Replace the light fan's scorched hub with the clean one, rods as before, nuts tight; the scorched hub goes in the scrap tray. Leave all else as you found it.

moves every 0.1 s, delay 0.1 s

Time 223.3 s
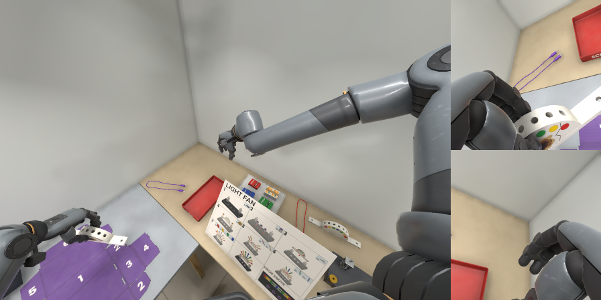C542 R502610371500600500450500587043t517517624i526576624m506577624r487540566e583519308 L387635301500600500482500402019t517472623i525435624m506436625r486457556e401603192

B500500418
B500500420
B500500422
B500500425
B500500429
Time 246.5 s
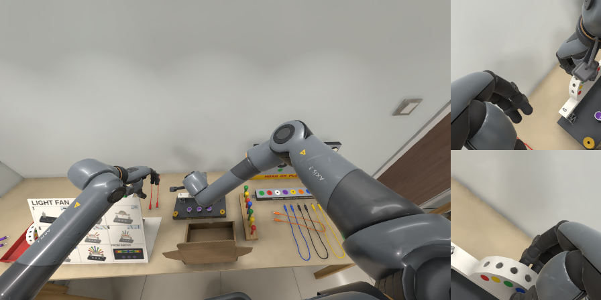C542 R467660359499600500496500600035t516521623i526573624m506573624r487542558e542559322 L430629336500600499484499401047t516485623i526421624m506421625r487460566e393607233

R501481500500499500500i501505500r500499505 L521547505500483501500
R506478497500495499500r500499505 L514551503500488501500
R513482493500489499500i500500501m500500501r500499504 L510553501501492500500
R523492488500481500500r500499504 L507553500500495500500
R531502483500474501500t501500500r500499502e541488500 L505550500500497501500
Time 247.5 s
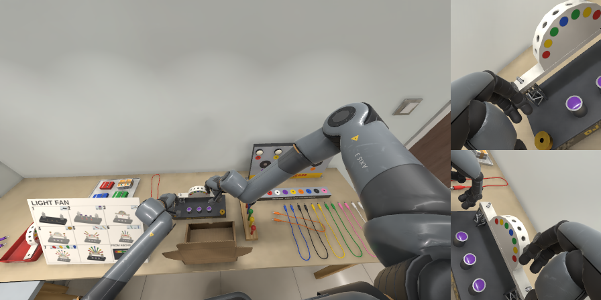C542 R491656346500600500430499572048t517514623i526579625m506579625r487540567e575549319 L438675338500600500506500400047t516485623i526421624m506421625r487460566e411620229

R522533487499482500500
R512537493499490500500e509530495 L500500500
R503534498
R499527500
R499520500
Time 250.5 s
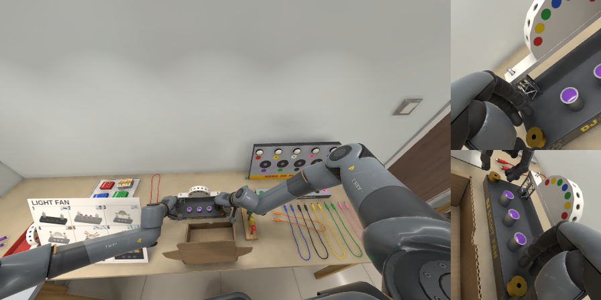C542 R497682342500600500419500559029t517523624i526569625m506569625r487540567e579573314 L438682339500600500507500400029t516476623i526430624m506431624r487460566e387589257

R500507499t500509500i499494500m500495500 L500506499t500492500i500504500m500504500
Rt500503500i500496500m500495500 Lt500504500i500504500m500505500
Rt500502499i500497499m500498499 L500500500t501500500i500501500m500501500
Rt501510497i499493498m500495498r500500498 Lt501492498i500505499m500505498r500500498
Rt502518494i499490497m500492496r500500497 Lt502485496i500506498m500506497r500500497
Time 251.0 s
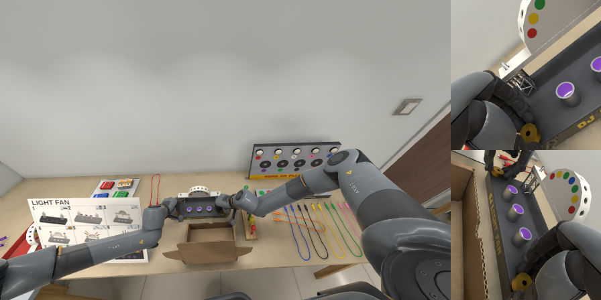C542 R497684342500600500419500559019t517527624i525563625m506563625r487540566e579575314 L438683339500600500507500400020t517473623i525436624m506437624r487460566e387590257

Rt502520493i499490496m500492496 L500500500t501490497i500504498m500504498
Rt502521493i499488496m500490496r500500497 Lt501490497i500505498m500505498r500500497
Rr500500497 Lt501489497i500506498r500500497
Lt501488497i499507499m500507498
R500499500r500500497 L500499500r500500497
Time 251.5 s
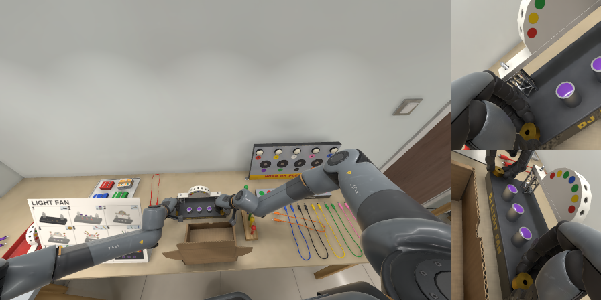C542 R497684342500600500419500559017t517529623i525562625m506562624r487540561e579575314 L438683339500600500507500400018t517471623i525436624m506437624r487460561e387590257

R500493500 L500493500t501487497e497492503
R500485500 L500485500t501486496i499508497m500508497r500499497
R500476500r500501498 L500476501t501485496
R500469500e500470507 L500468502500498500500i499509498r500499498
R500461502501497500500e502461506 L501461506500491500500t502484496m500508497r500499498
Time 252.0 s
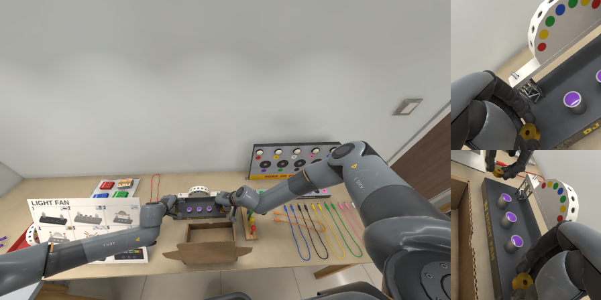C542 R497674342500600500419500559017t517529623i525562625m506562624r487541558e580566316 L438674339500600500508500400017t517471623i525437624m506438624r487459558e384584258

R499458504500493500500r500501498 L503459511500485500500r500499499
R498467509500483500500 L506468518500477500500t502482495i499509497m500509497r500499499
R496482514500474500500 L508481522499471500500t502481494i499510496m500510496e518510525
R495493518499469500500 L508491524499468500500e525515529
R495498518499468500500 L507497524500469501500e530517528
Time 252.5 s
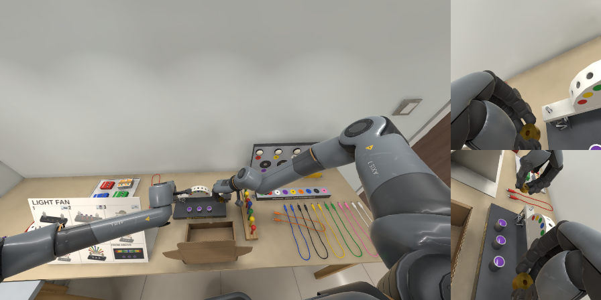C542 R495660348500600500404500526017t517529623i525562625m506562624r487542556e580554318 L441659349501600500550500414017t516471623i525438624m506438624r486458556e390585267

R495500517500468500500 L506500520500472501500e530516525
R495501515500468500500 L506500517500476501500
R495500514499469500500 L505500513500481501500
R495500514499470500500 L503500510500487500500
R495500514500473500500 L502501505500493500500
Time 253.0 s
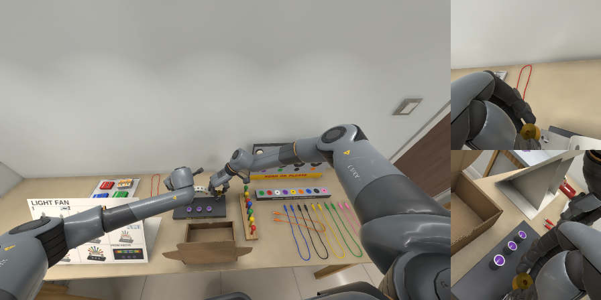C542 R493660356500600500404500473017t517529623i525562625m506562624r487542556e571560320 L443659357500600500579500439017t516471623i525438624m506438624r486458556e402591276

R496500512500477500500
R497500509500482500500
R498500506500486500500
R499499503500492500500 L500499499
hold
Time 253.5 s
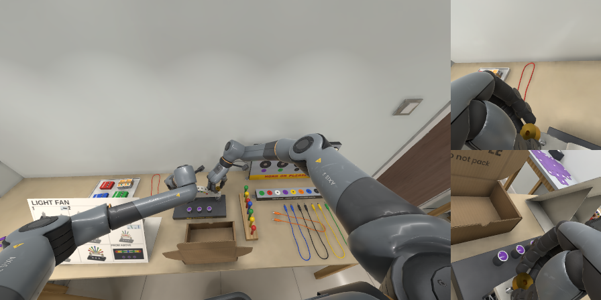C542 R491660361499600500420499440017t517529623i525562625m506562624r487542556e556568321 L443660358500600500582500442017t516471623i525438624m506438624r486458556e404592278

hold
hold
hold
R500504499499501499500 L500503500
R500508499498500499500t503520494r500501500 L501507500500500501500
R500510499497500500500 L502509499500500502500
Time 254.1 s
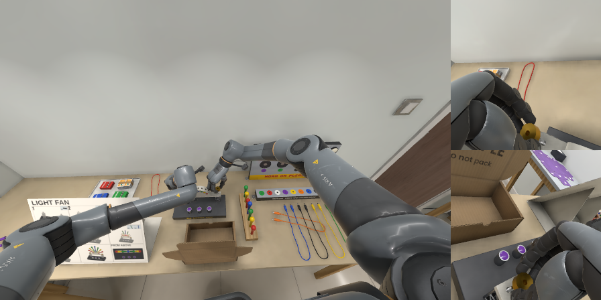C542 R491661361500600498420499440017t517529623i525562625m506562624r487542556e554570321 L443661358499600500582500442017t516471623i525438624m506438624r486458556e405592278

R500509500497500500500 L503508499500500502500
R500507499 L500506499
R499505499 L499504499
R498503499 L498503500
R497503499 L499503500
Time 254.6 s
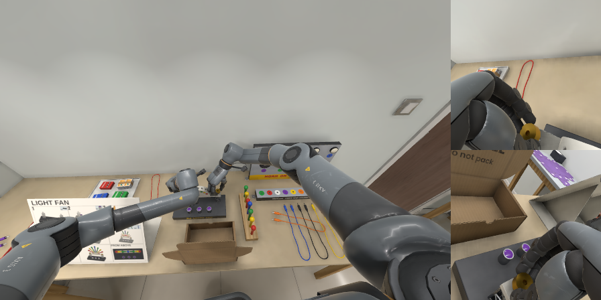C542 R491665360500600496420497440017t517529623i525562625m506562624r486543556e551575319 L443664358498600500582502442017t516471623i525438624m506438624r486458556e406593278

R499503500 L500504500
R500503500 L500504500
R500502500
R500501500
hold
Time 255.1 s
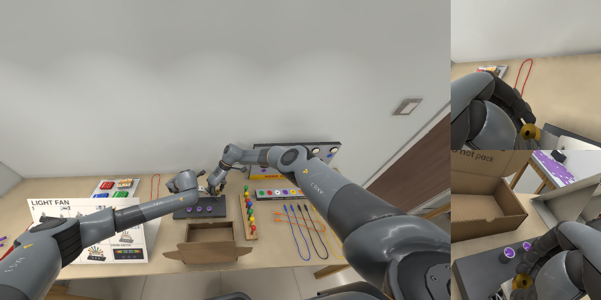C542 R491666360500600496420498440017t517529623i525562625m506562624r486543556e550576319 L443666358498600499582502442017t516471623i525438624m506438624r486458556e407594278

hold
hold
L501500500
Le504510494
L501500499e509522486
Le512528482
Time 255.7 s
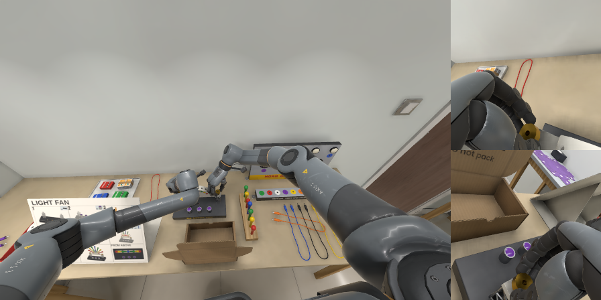C542 R491667360500600496420498440017t517529623i525562625m506562624r486543556e550576318 L443666358498600499582502442017t516471623i525438624m506438624r486458556e408598275

Lt504481494i499509497e516528482
L501500499499500500500e518527482
Le521525483
L502501499e521522484
L501501499e513513490
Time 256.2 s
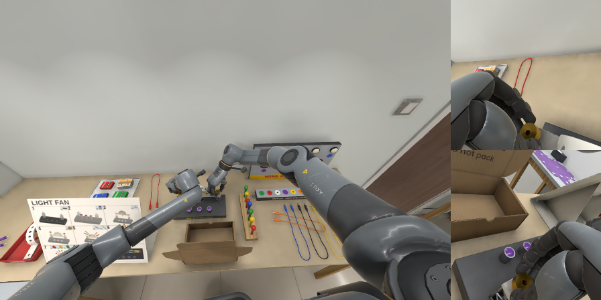C542 R491667360500600496420498440017t517529623i525562625m506561624r486543556e550576319 L443666358498600499582501442017t518471623i525437624m506438624r486458556e418612266

hold
L501500499
hold
hold
R499501499 L500502499502500497500
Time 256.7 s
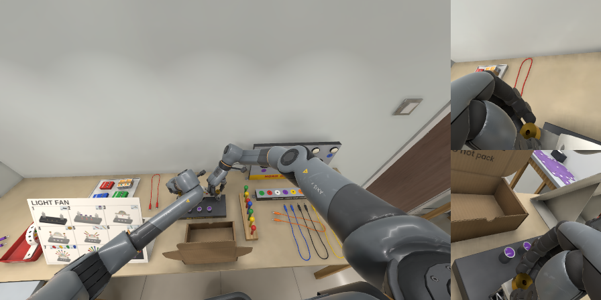C542 R491666360500600496420498440017t517528623i525562625m506561624r486543556e550576319 L443666358497600499582502442017t518471623i525437624m506438624r486458556e419613265

R499503499500504500500 L499503500503503495500t501482494i499510497
R500503500500522500500 L499503500502521496500
R499502500500541500500 L499503501501541498500
R499502500500552500500 L500501501500553499500e455479484
R499502500500558500500 L500502501500557499500
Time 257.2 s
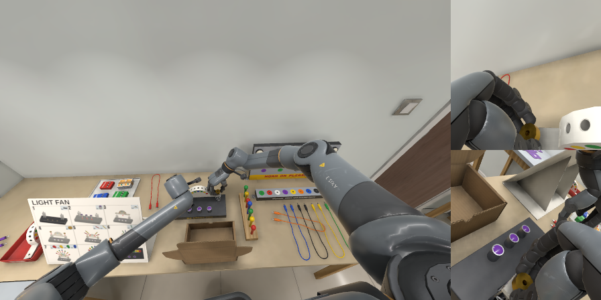C542 R490667361499600496401498487017t517528623i525562624m506561624r486543556e565570320 L443667358502600501542500409017t517471623i525437624m506438624r486458556e405609259

R499501501500558500500 L500502502500557499500
R499501501500556500500m500493498 L500502501500556499500e467458511
R500501501500551501500 L500502502500550499500
R500501501500541501500 L499502502500540498500
R500502501500535500500 L499501502499534499500
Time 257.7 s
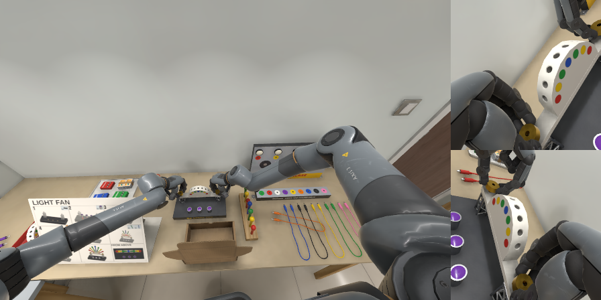C542 R490667361495600499432497574017t516528624i525561624m506561624r486543556e571561321 L443667358502600499450500413017t517472623i525438624m506439624r486458556e390588265

R500502501500533499500 L499502502499532500500
R501501501500534499500e482500504 L499502502499533500500
R501501501501534499500 L499501502499534500500
R501502501501534499500 L500501502499534499500e520516513
R501502501500539499500e479511501 L500502502499538499500t500480494m500507497
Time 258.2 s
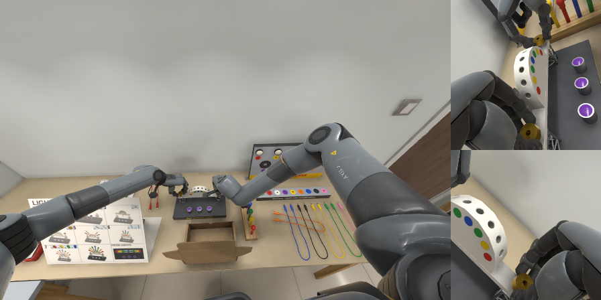C542 R490667361495600502489497599017t516528624i525561625m506561625r486543556e563562322 L443667358500600498409500458017t518472623i525438624m506440624r486458556e395583275

R501501502500548499500e471517500 L500502501499548499500
R501502501500547499500 L501502501499548499500
R502502500500527499500e481509499 L502501501499528500500
hold
Rt503521493m500491496
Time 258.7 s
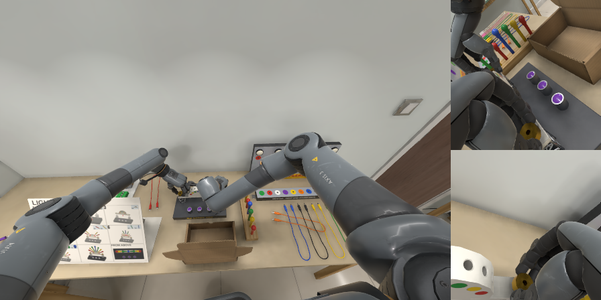C542 R491667361497600504546497589017t517528623i525562625m506562625r486543556e552567321 L443667358500600498401500516017t518471623i525437624m506439624r486458556e410585286

hold
R502502501t502513497i499493498m500495498 Lt500488497i500506498m500505498
Rt500502500i500499500m500499500 Lt500498500i500501500m500501500
R502501501500499500500t500499500i500501500m500501500 L502502501499499500500t500501500i500499500m500499500
R502502501500498500500t500499500i500501500m500502500 L501502501499498500500t500501500i500498500m500498500
R501501501499489499500t500498500i500502500m500502500 L501502501500489501500t500501500i500498500m500498500
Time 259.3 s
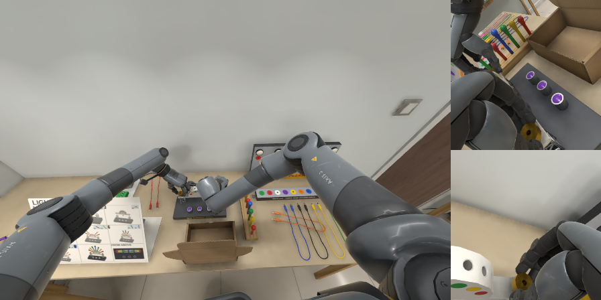C542 R491667361498600504545497589020t517527624i525563625m506563625r486543556e553567322 L443667358500600498401500515020t518474624i525436625m506438624r486458556e410585287

R499498501497470498500t499498500i500502500m500503500 L499500500501469501500t500502500i500497500m500497500
R498496500497456498500t499494500i501508500m500509500r500499503e523479502 L498498498502456501500t499507500i501492500m500490500r500501503
R499496498498456499500t499492499i501509500m500509500r500499505e522481501 L499497496502456500500r500502506
R499497498499460500500t500494500r500499505e521485499 L500498497501461500500t499504500m500493501r500503507
R500498499499463501500t500499500r500499505 L501500499501464500500m500497501r500501506e482498479
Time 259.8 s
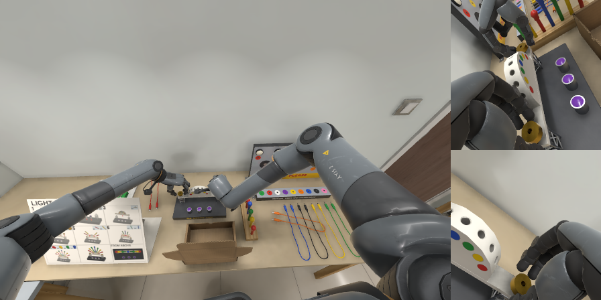C542 R490666361500600500486500599036t516519624i526572625m506572625r487542560e562559322 L443666358500600499411499455035t517480624i526428624m506429624r487459560e393583272

R500499500500464501500r500499505 L501500500501464500500r500500505e489513476
R500500500500464501500t500503500r500499504 L502500500500465500500t500499500
R500500499500464501500r500499503 L501499500501465500500
R500500499499459501500 L501500500501460501500
R500500500499451501500 L501501501500451501500
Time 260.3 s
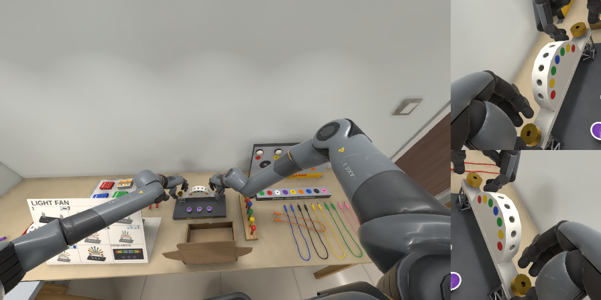C542 R490666360500600500427500568037t516520624i526574625m506573625r487540566e570559320 L443666357500600499458500409036t517480624i526427624m506427625r487460566e392595260

R502500500500445500500 L500501502500444501500
R502501500500442500500 L499501502500441502500
R501502501499441501500 L499501501500440502500
R500503499498443501500 L499502500500443502500e550522517
R499503499499450500500m500504501 L499503499500451502500
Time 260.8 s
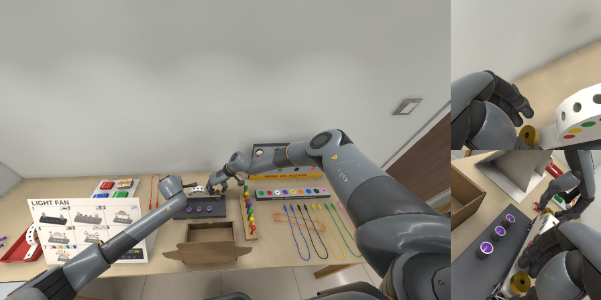C542 R491667361500600501404500472035t516520624i526574625m506570624r487540566e559569320 L443666358502600500557499418036t517480624i526427624m506427625r487460566e413613260

R498501498499472499500m500505501 L499502499500472502500
Rm500505501
R498500498500498500500m500506501
Rm500507501
hold
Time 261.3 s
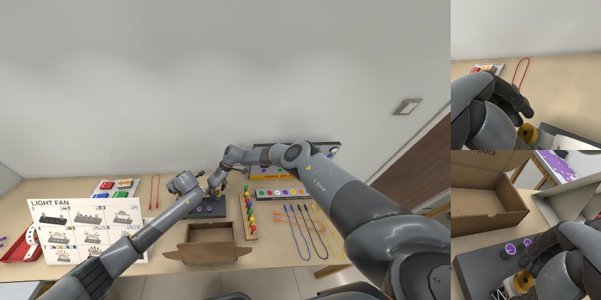C542 R491667361500600500420500440035t516521624i526574625m506570624r487540566e552573320 L443667358500600501582500442036t517480624i526427624m506427625r487460566e421615263

Rm500507501
hold
Rm500507501 L498500500
Rm500507501
Rm500507501 L498501500
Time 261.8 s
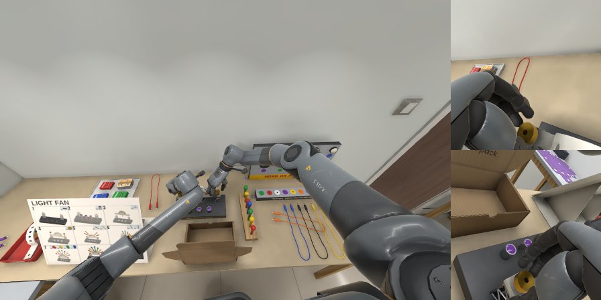C542 R491667361500600500420500440036t516521624i526574625m506572624r487540566e551573320 L443667358500600501582500442036t517480624i526427624m506427625r487460566e420615263

Rm500508501
hold
Rt500502500i500498500m500505501 L499500499t500499500m500502500
Rt500507500i499492500m500495501 Lt500493500i499506500m500507500
Rt500511500i499488500m500489501 Lt499488500i499511500m500511500
Rt501505499i500497499m500498499 Li499511500m500506500
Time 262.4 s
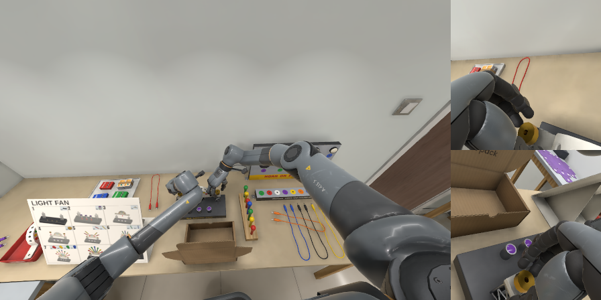C542 R491667361500600500420500440029t516524624i526569625m506570625r487540566e551573320 L443667358500600501582500442030t517476624i526430625m506431625r487460566e420615263

Rt501512497i500494498m500494497r500500498 Lt500496500i500505500m500506500
Rt502518494i499493497m500494496r500500497 Li500500499m500502499
Rt502519495 Lt501490497i500503499m500505498r500500498
R500499499t502519494i499491498m500494498r500500497 L500500500t502482494i499507498m500508496r500500497
R499499499500501500500r500500497 Lt501485495i500506498m500507497
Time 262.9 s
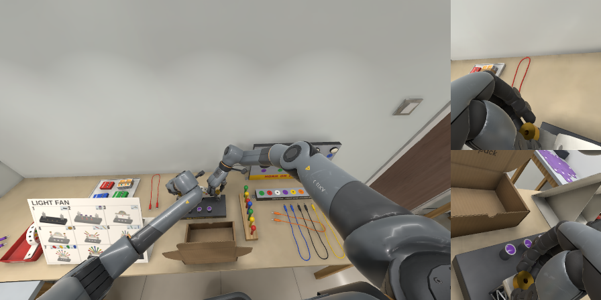C542 R491667361500600500420500440017t517530623i525564624m506564623r487540564e551573320 L443667358500600500582500442019t517471624i525436624m506436625r487460566e420615263

R499500499500518499500e521494501 L499500501500517500500t501485496i499507498m500509497r500500497
R499500499500542499500r500500497 L498500501500542499500t502484495i499508498r500500497
R498499499500556500500 L498500500500556499500t502481494e449481481
R497499500501558500500 L498501500500559499500t503478493i499508498m500509496r500500497
R497498500501557500500r500501498 L498501500500558499500t502478493
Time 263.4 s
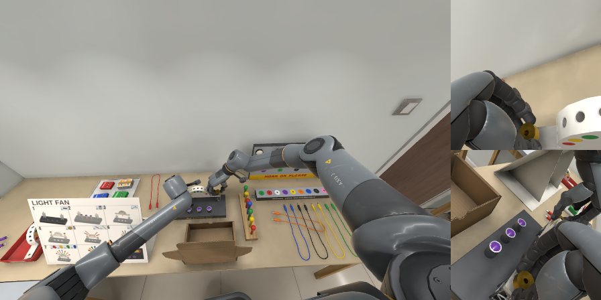C542 R490667361501600500400501499017t516530623i525564624m506564623r487540560e568565320 L443667358500600500533500405017t517471623i525437624m506438625r487460561e402608257

R497498500500556501500 L498501500500557499500t502479493r500499497e462459507
R498499501500550501500 L498501501500551499500
R498499501501542500500t504518494r500501499 L498501501500542498500
R499499501501536499500e483491504 L497501501500536498500r500499498
R499499501500534499500e487498502 L497501501500534499500
